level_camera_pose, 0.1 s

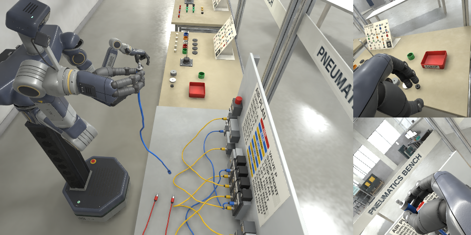R -92 337 456, 77 12 62, 63 1 -78, 9, tips 15 36 123, 23 61 125, 6 60 124, -10 43 56, -22 42 51. L -200 881 1300, 31 94 -11, -81 21 -55, 27, tips 15 -26 124, 23 -68 125, 6 -68 126, -10 -41 66, -22 -39 60. Base. Camera 1981, 2 74 68, 100 -2 0
R477584364577512562563501422009t500500500i500500500m500500500r500500500l500500500 L450720575531594489419521445027t500500500i500500500m500500500r500500500l500500500 B500500500

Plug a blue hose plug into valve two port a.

R477584363577512562563501422000t502519492i498490497m499490495l501499501 L450720574531594490419521445027 B500510501
